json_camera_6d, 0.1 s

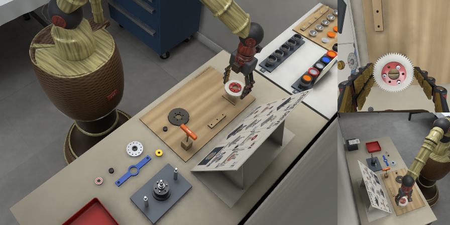R 277 -106 1231, -1 57 82, -69 -60 41, 87. Base. Camera 1039, 1 -56 -83
{"arm": {"position": [0.277, -0.106, 1.231], "rotation": [-0.726, 0.564, -0.395, -0.688, -0.601, 0.406], "gripper": 0.087}, "base": [0.000, 0.000, 0.000]}

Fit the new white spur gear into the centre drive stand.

{"arm": {"position": [0.264, -0.115, 1.185], "rotation": [-0.726, 0.562, -0.397, -0.688, -0.604, 0.403], "gripper": 0.078}, "base": [0.000, 0.000, 0.000]}
